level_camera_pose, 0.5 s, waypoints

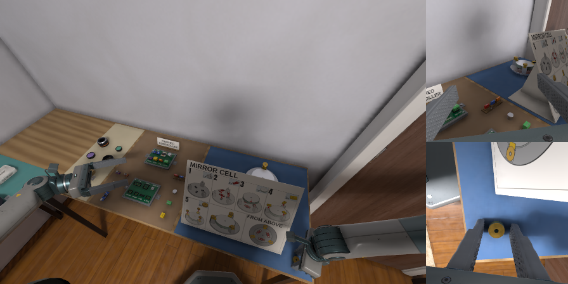R 315 792 120, 0 100 0, 50 0 87, 42. L -354 598 389, 91 16 39, 41 -22 -88, 128. Base. Camera 1569, 0 74 67, 100 0 0
R579698280500600500550500587042 L411650347591516539541478412128 B500500500

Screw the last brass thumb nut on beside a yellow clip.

R579698280499600500550500587000
